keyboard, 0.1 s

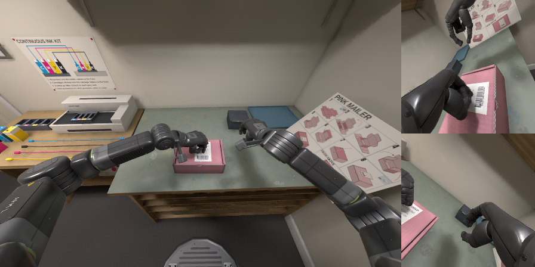R 185 407 402, -3 91 40, -9 -41 91, 18, tips 15 30 124, 23 63 126, 7 63 125, -10 40 66, -21 39 59. L 9 489 384, 23 96 13, -84 26 -48, 0, tips 21 -44 81, 17 -48 125, 6 -44 75, -10 -41 66, -22 -39 59. Base. Head -1 42. Camera 577, 0 70 72, 100 0 0

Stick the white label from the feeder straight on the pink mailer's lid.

L> r2 s8
